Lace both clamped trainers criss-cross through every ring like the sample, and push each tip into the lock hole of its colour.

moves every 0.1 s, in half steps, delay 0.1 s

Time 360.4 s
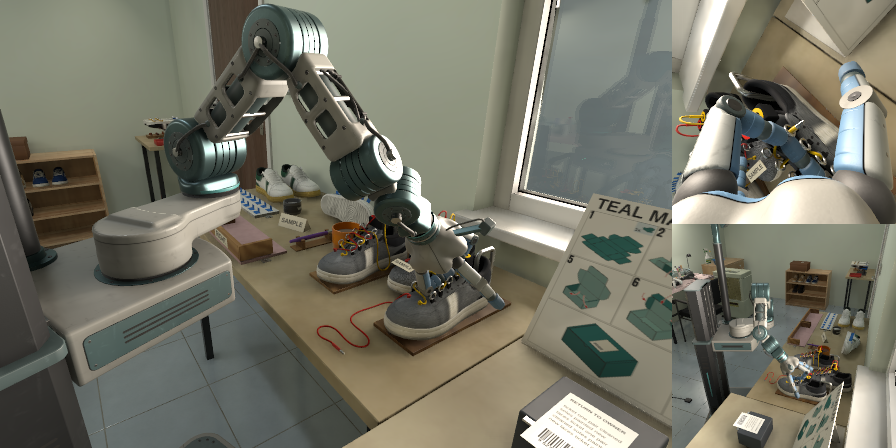C520 R555586414555572542432568471000t500493628i598500656m500508628r402500655e478486400

Rt500492500i521500486m500508500r479500487
Rt500491501i518500487m500509501r483500488
Rt500495501i513500489m500506502r488500491
Ri507500494
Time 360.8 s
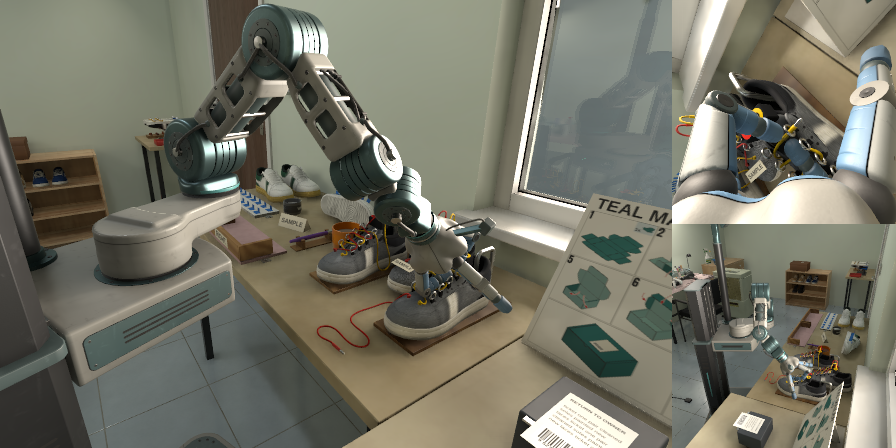C520 R555586414555572542432568471012t500484627i619500643m500515627r381500642e478486400

hold
R500498500r498500498
R496488498r499500499
R492480494498500501500
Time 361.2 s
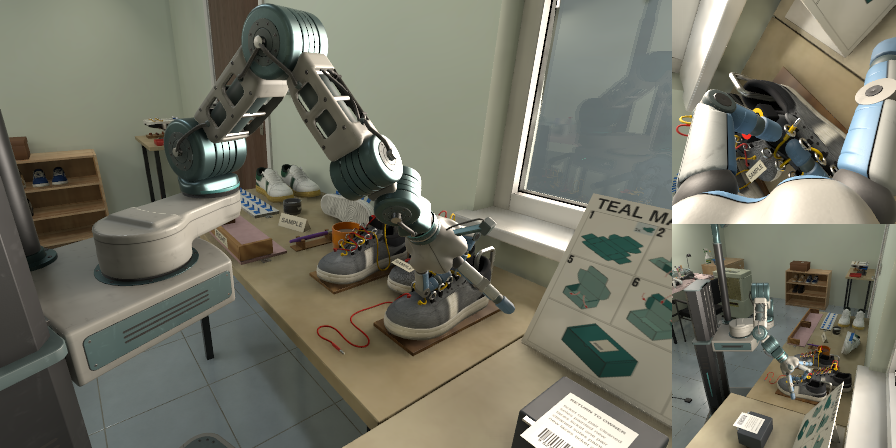C520 R555586414555572542432568471014t500484627i624500638m500516628r376500638e478486400

R492476491495498504500
R495480488489498509500
R504490483480496517500
R511502483474496522500
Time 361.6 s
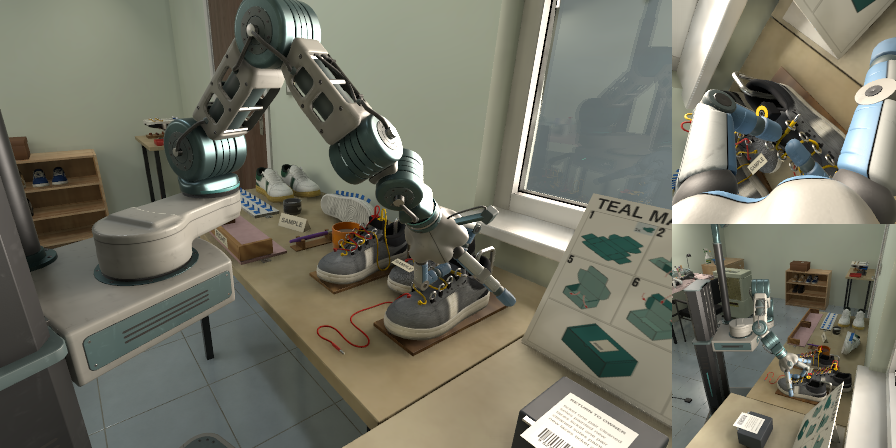C520 R554582412551577538430563466014t500484627i624500638m500516628r376500638e475483402

R516510484474496522500
R515514490480496517500
R513522497488498510500
R511526504
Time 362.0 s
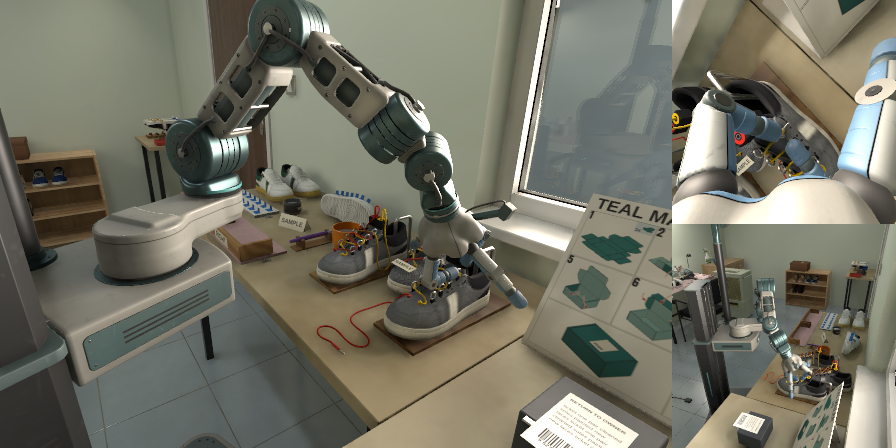C520 R556585409538589526423546455014t500484627i624500638m500516628r376500638e479482408

R508522506
R504512505
hold
R500504503
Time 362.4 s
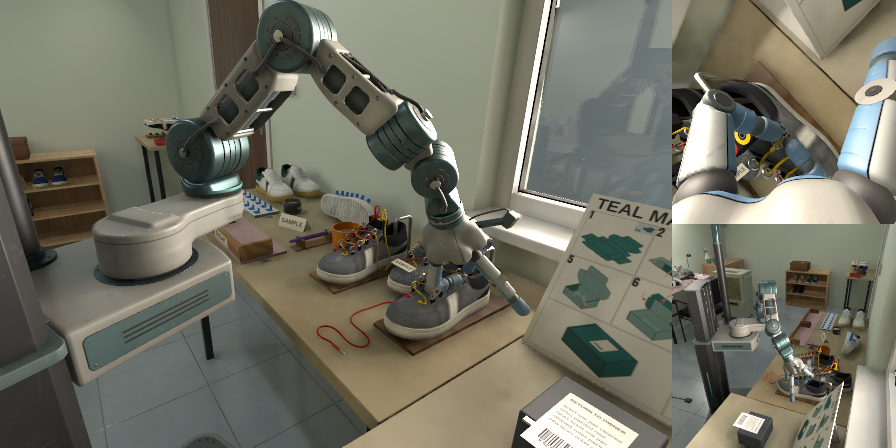C520 R558588409537589525423545455013t500484627i624500638m500516627r376500638e482484408

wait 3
Rt500505500m500496501
hold
Rt500505500m500495501
Rt500505500m500495500
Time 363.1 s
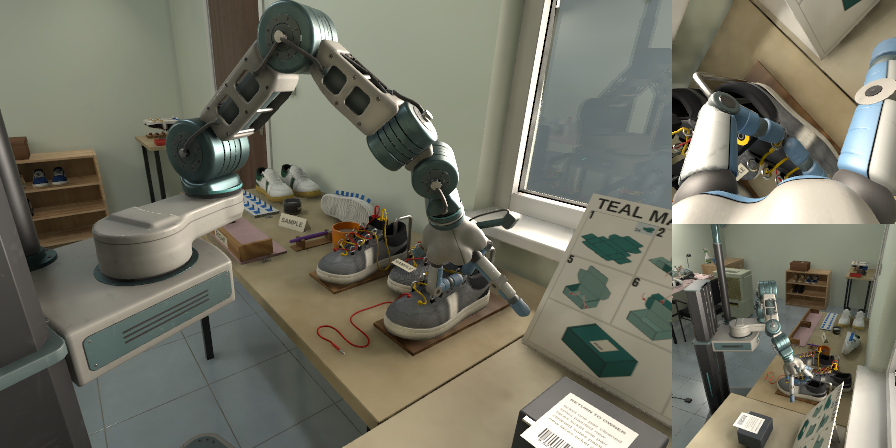C520 R558589409537589525423545455006t500488628i624500638m500513627r376500638e482484408

Rt500505500m500495500
Rt500505500m500495500
R501500502t500501498i499500501m500497497r501500501
R503500497i496500503r503500503
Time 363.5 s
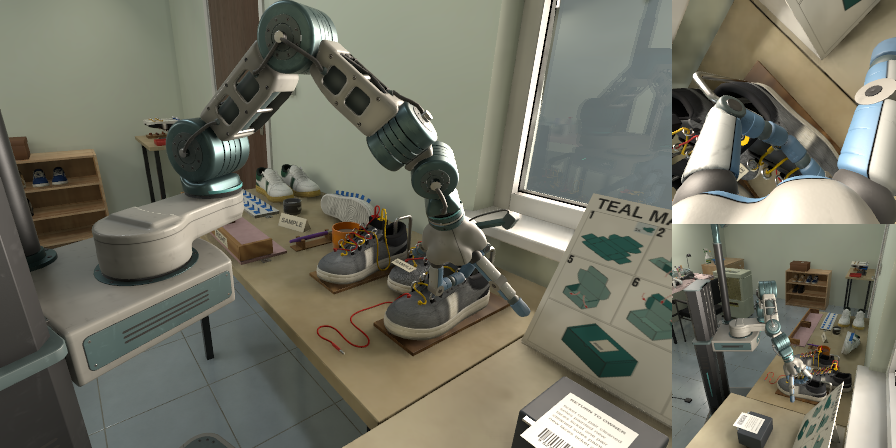C520 R558589409537589525423545455000t500493628i624500638m500508628r376500638e482484408

R506500492t500503497i494500505m500496496r504500504
R511498483i493500506m500496498
R515492474i494500505r505500504
R517480473i493500505m500495496r506500505
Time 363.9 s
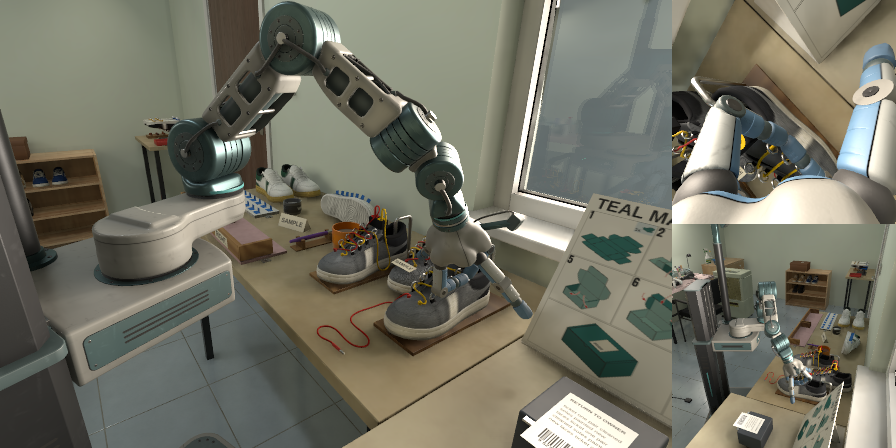C520 R560588407537589525423545455000t500493627i618500643m500508627r380500642e483485407

R513466476t500504497i493500505m500494495r507500505
R509450477500500503500i493500505r507500505
R504442471498500510500i493500505r507500505
R494440450494502524500i493500504m500493494r507500505
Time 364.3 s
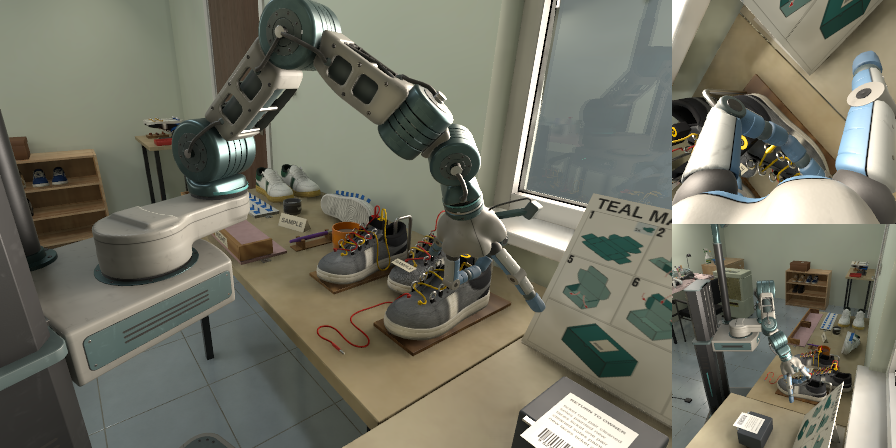C520 R562580401536590525422544455000t500493628i610500649m500508628r388500648e483483405

R485444429490502535500t500504496i493500504m500493493r507500505
R476452413488504539500t500505495m500492492r504500503e528506471
R471464404488508539500i494500503m500491492r501500500
R465482393488514529500t500506494i496500502m500490491r496500497
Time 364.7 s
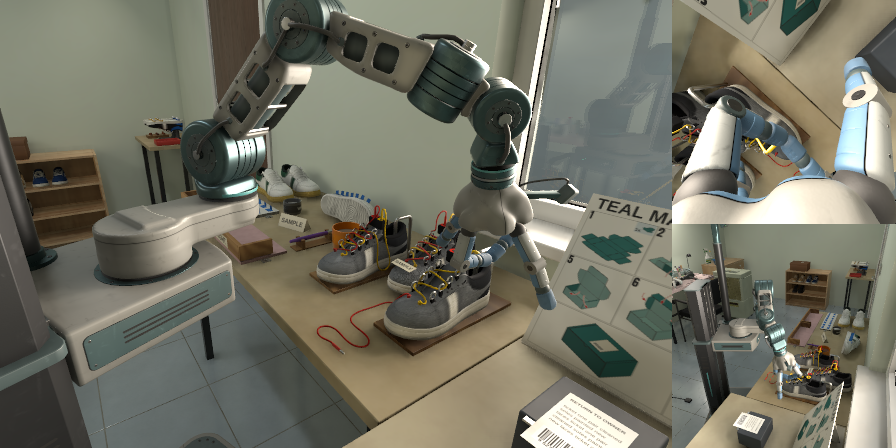C520 R559570388517597518415524454000t500493628i603500653m500508628r394500652e486481401

R462498383486520517500r495500497
R458508379485522513500i501500500m500489490
R458510381485520510500t500507493m500489489r497500498
R464506392485516507500
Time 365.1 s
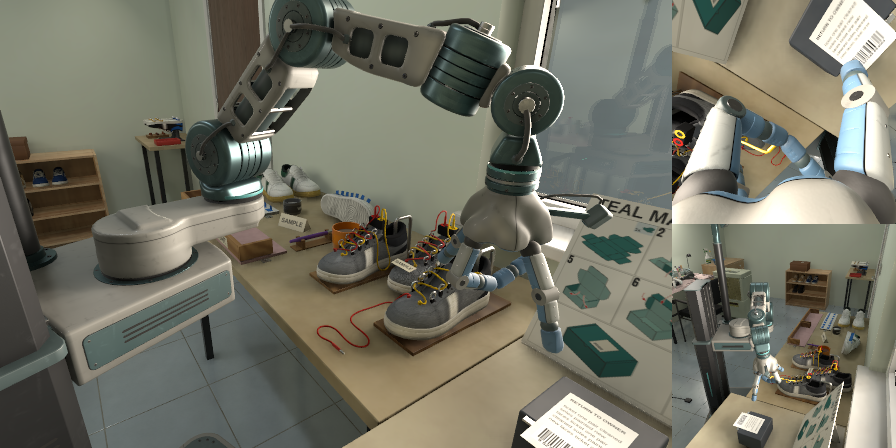C520 R549568360503600507406505466000t500493628i600500655m500508628r390500650e489482393

R471498407488512505500m500488488
R479492429i501500499r501500500
R488490445m500489489
R493490461t500505496i499500500m500492493r503500502
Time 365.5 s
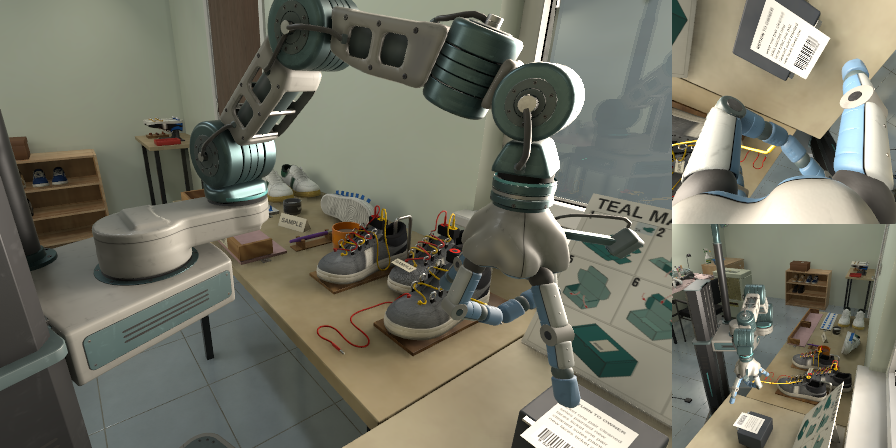C520 R544568342500600501404501473000t500493628i602500654m500508628r390500649e489483386

R496492477498502501500t500504496i497500501m500494494r507500504
R498496488i496500502r507500504
Rr504500503
Ri498500501r504500502
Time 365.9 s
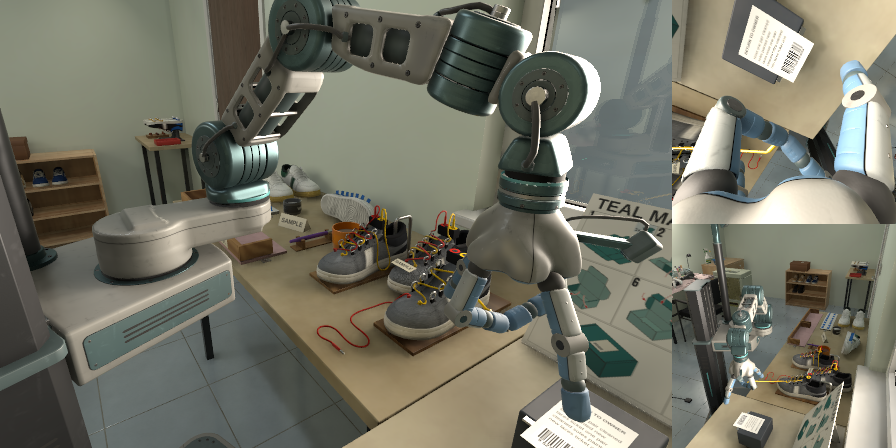C520 R543566337500600500404500473000t500493628i599500655m500508628r396500653e490484383

hold
Rr499500499
Rr501500500
Rr502500501
hold
Rt500504497i510500494r492500495
Ri512500494r489500493
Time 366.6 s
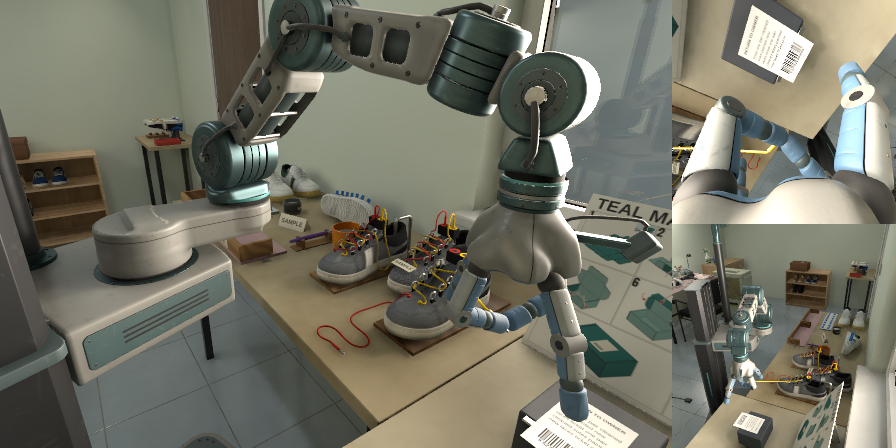C520 R543566337500600500404500473000t500493628i598500656m500508628r400500655e490484383

Ri512500493r489500493
Ri511500493r489500492
Ri509500494r489500492
Ri509500493r489500492
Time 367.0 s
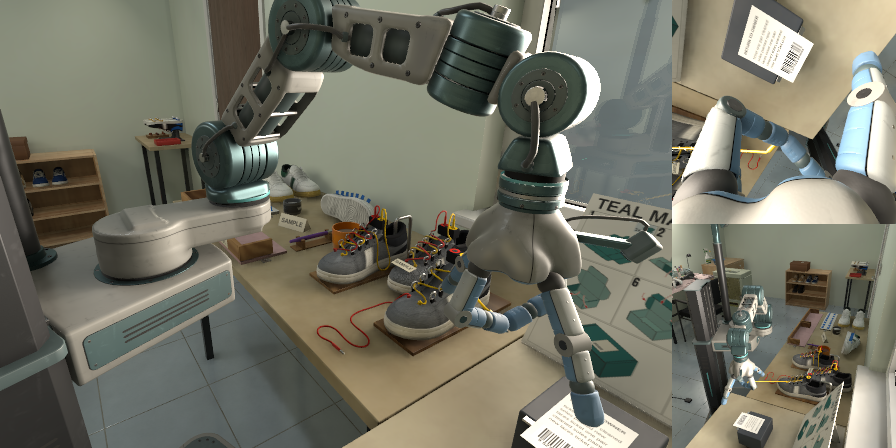C520 R543566337500600500404500473000t500493628i612500648m500508628r386500646e490484383

Ri507500494r490500492
Ri504500496
Ri506500494r496500496
Ri506500494r496500496
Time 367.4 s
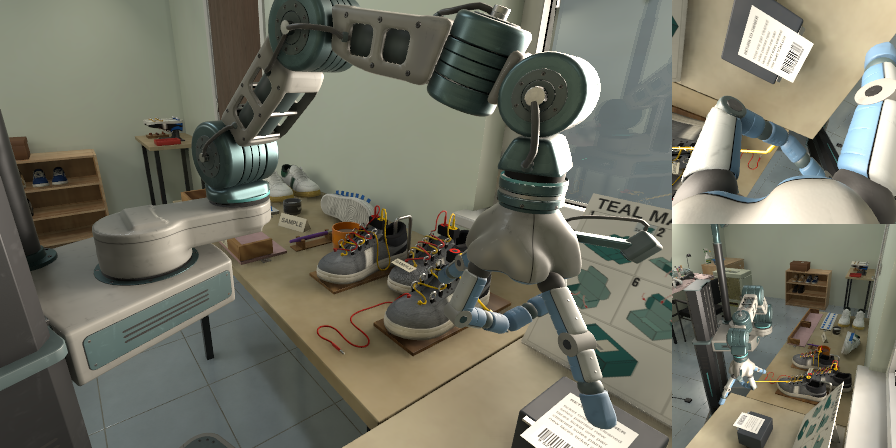C520 R543566337500600500404500473000t500493628i620500641m500508628r375500637e490484383

hold
Rr497500496
hold
R497504505500498500500r500500499
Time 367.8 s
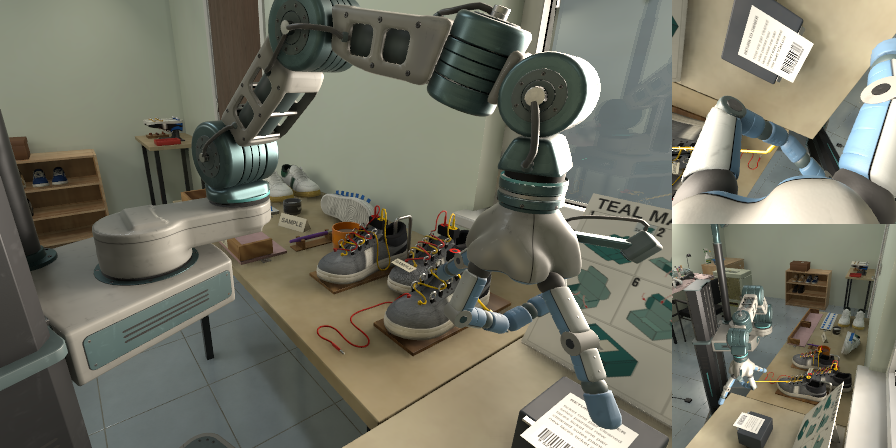C520 R543566337500600500404500473000t500493628i623500638m500508628r372500634e490484383

R493516516500496500500r501500501
R484532534500492500500e487502524
R475550555500488500500e480502535
R467564570500486500500e476502543
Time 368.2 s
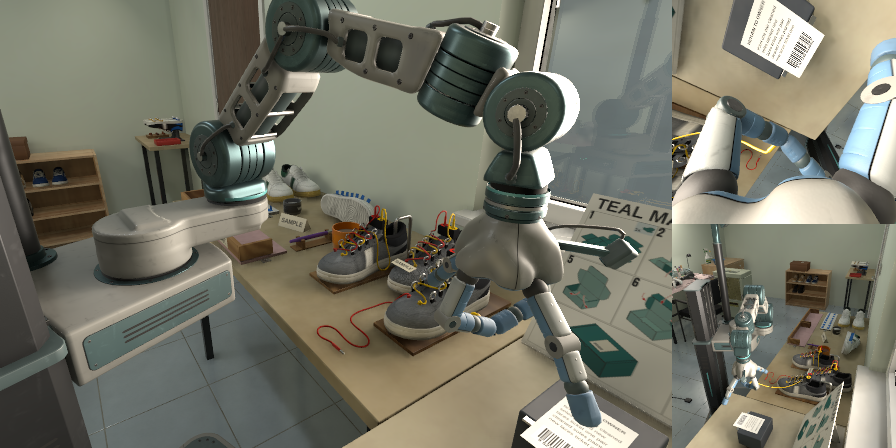C520 R541571342500600500405500469000t500493628i623500638m500508628r374500636e489484386

R464572575500486500500
R464574575500484500500
R465576574500484500500
R469570565500488500500
